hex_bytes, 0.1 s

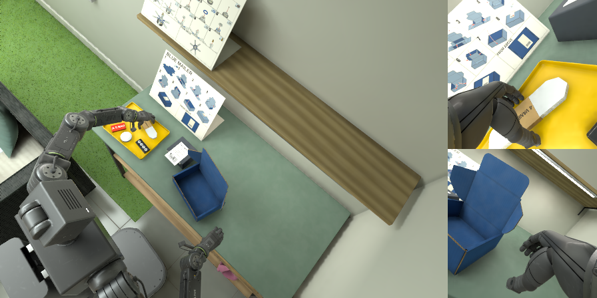R 114 1369 228, 13 93 35, 72 -34 61, 52, tips 12 7 105, 18 71 105, 3 71 105, -10 72 102, -23 74 92. L -241 1488 825, 0 100 0, -83 0 -56, 66, tips 12 0 105, 18 -78 105, 3 -79 105, -10 -79 102, -23 -80 90. Base. Camera 1505, 11 90 42, 99 -12 0

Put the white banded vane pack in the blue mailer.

8008008008008008005C0800800800800800800800800800800800800800800800800800800800800800301800800800800800800800800800800800800800800800800800800
